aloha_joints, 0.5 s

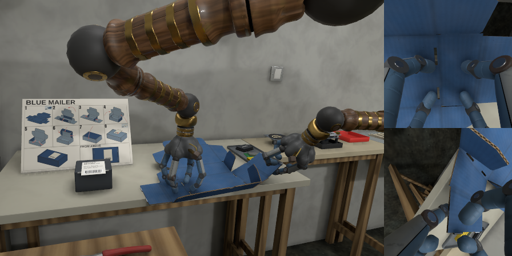R joints 74 56 -131 137 7 -76 94, 500 -145 60, 56 13 -82, 80 -31 51, 17, tips 0 -2 180, 34 0 132, 0 34 132, -34 0 133. L joints 45 77 -114 103 69 -72 12, 616 199 23, 1 4 -100, -60 80 2, 70, tips 0 45 179, 44 1 179, 0 -44 179, -44 0 179. Torso joints 451. Base. Camera -192 643 457, 84 -49 -24, -50 -87 5
[0.789, 1.337, -1.995, 1.805, 1.200, -1.256, 0.204, 0.36, 0.000, 0.045, 0.179, 0.044, 0.001, 0.179, 0.000, -0.044, 0.179, -0.044, 0.000, 0.179, 1.297, 0.975, -2.287, 2.397, 0.121, -1.333, 1.641, 0.09, 0.000, -0.002, 0.180, 0.034, 0.000, 0.132, 0.000, 0.034, 0.132, -0.034, 0.000, 0.133, 0.451, 0.000, 0.000, 0.000]

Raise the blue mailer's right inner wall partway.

[0.778, 1.334, -2.004, 1.795, 1.194, -1.261, 0.207, 0.38, 0.000, 0.045, 0.179, 0.043, 0.001, 0.180, 0.002, -0.049, 0.181, -0.044, 0.000, 0.179, 1.238, 1.057, -2.109, 2.399, 0.464, -1.081, 1.519, 0.07, 0.000, 0.002, 0.177, 0.034, 0.000, 0.132, 0.000, 0.035, 0.132, -0.034, 0.000, 0.132, 0.451, 0.000, 0.000, 0.000]
